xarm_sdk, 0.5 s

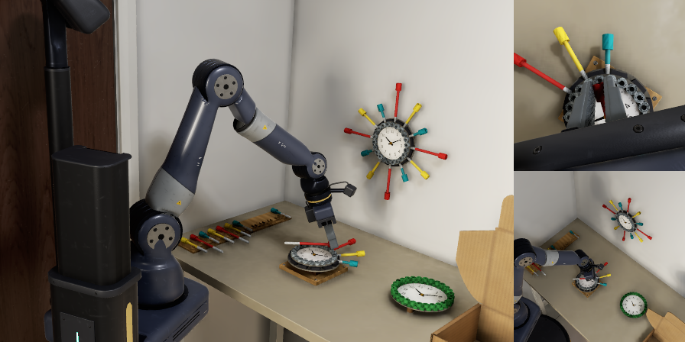R 399 -337 886, 14 -31 -94, -91 -41 0, 14. Camera -1163 -767 1607, 88 37 -31, 40 -92 4
arm.set_servo_cartesian([399.0, -337.4, 886.2, -179.7, -19.8, -66.0])
arm.set_gripper_position(106)

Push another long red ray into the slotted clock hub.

arm.set_servo_cartesian([327.6, -454.0, 884.6, -180.2, -20.1, -107.6])
arm.set_gripper_position(71)
